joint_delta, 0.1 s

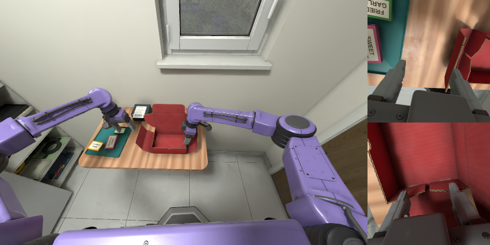R joints 86 27 79 89 -67 -79 -1, 519 -35 74, 2 19 -98, 100 -8 1, 66. L joints 102 56 68 90 -48 -89 52, 540 289 140, -1 -16 -99, -7 -99 16, 74. Torso joints 722. Base. Camera 123 -3 675, 64 -3 -77, -4 -100 0

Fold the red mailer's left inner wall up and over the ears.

R492495496489500500493501 L441494496477485586434500 B500500500
